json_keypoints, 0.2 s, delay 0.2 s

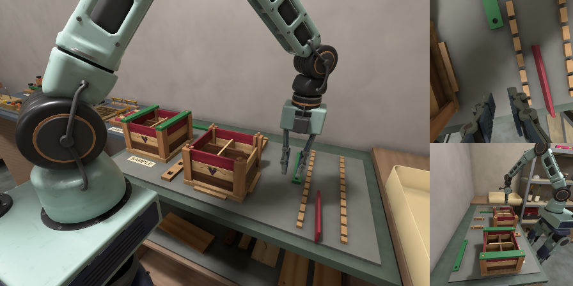R 398 -316 147, 0 1 -100, 4 -100 -1, 23. Base. Camera -140 -348 496, 78 40 -48, 45 -90 -1
{"arm": {"points": [397.9, -317.1, 266.9, 396.8, -294.2, 147.1, 398.7, -337.4, 146.7]}, "base": [0.0, 0.0, 0.000]}

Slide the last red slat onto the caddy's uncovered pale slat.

{"arm": {"points": [378.4, -398.2, 213.5, 377.1, -376.5, 93.5, 379.8, -419.7, 93.5]}, "base": [-0.1, -0.1, 0.000]}
